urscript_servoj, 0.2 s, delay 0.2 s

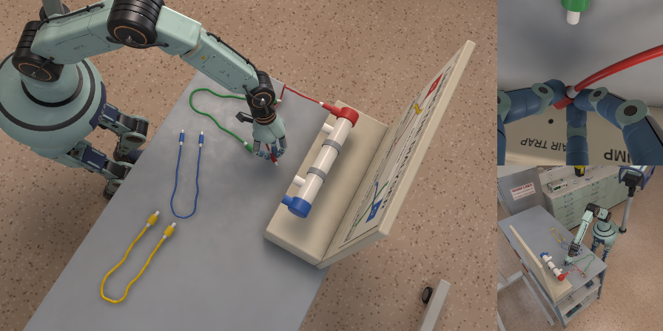R joints 2 34 90 -31 31 -17, 608 -90 62, 31 -28 -91, 76 65 6, 5, tips 0 -23 145, 2 1 145, -7 0 147. Torso joints 256. Base. Camera 518 -580 1393, 2 31 -95, 98 16 7
servoj([0.0363, 0.5947, 1.5744, -0.5326, 0.5420, -0.3028])
rq_move(245)
set_thumb([0.000, -0.023, 0.145])
set_index([0.002, 0.001, 0.145])
set_middle([-0.007, 0.000, 0.147])
set_torso([0.256])
set_base([0.000, 0.000, 0.0000])

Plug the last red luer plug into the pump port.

servoj([0.0028, 0.6067, 1.6019, -0.5380, 0.3698, -0.6823])
rq_move(199)
set_thumb([0.000, 0.003, 0.131])
set_index([-0.030, -0.017, 0.113])
set_middle([0.029, -0.017, 0.113])
set_base([0.000, 0.000, -0.0002])
